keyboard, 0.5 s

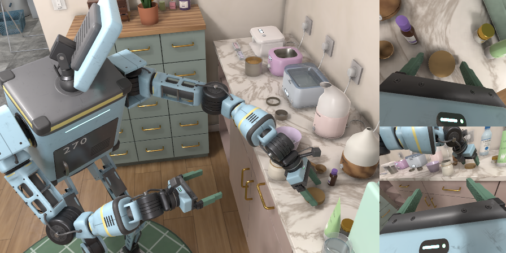R 10 844 795, 87 10 49, 49 0 -87, 110. L 366 905 798, 59 77 -25, -39 -1 -92, 90. Camera 1792, -4 60 80, 100 6 0

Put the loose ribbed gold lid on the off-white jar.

L> d5 f13 s2
